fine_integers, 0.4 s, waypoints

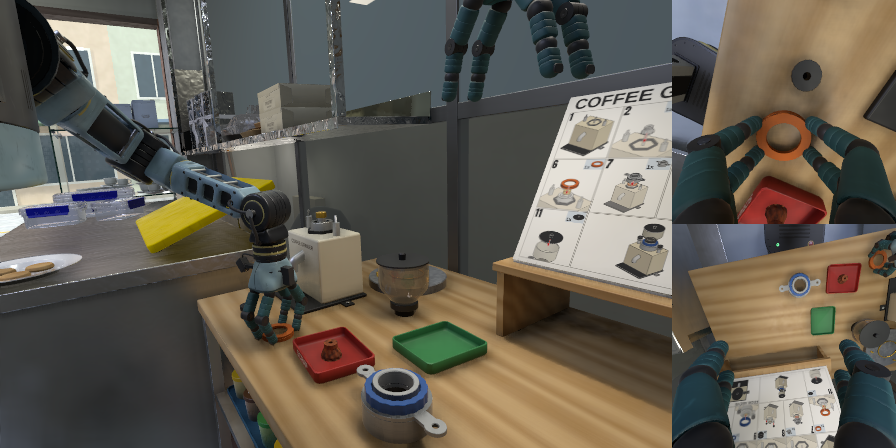R 564 -78 389, 0 0 -100, 0 100 0, 112, tips 19 -66 131, 19 66 131, -19 66 131, -19 -66 131. L 374 267 16, 0 0 -100, 85 52 0, 43, tips 19 29 131, 19 -30 131, -19 -29 131, -19 29 131. Base. Camera 256 -387 324, 35 92 -18, 93 -36 -6
56427,-7798,38893,2,-31393,33,11170,1857,-6585,13116,1857,6570,13121,-1857,6570,13121,-1857,-6569,13122,37410,26730,1558,15328,27393,-35,4295,1877,2923,13060,1857,-2992,13088,-1857,-2936,13084,-1857,2889,13089,0,0,0

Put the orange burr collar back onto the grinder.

56419,-7819,38902,0,-31393,18,11170,1857,-6583,13116,1857,6567,13122,-1857,6567,13122,-1857,-6567,13122,38830,28199,9972,16562,26655,-54,2827,1845,2027,12892,1857,-1533,12759,-1857,-1430,12725,-1857,1526,12751,-8,-1,1
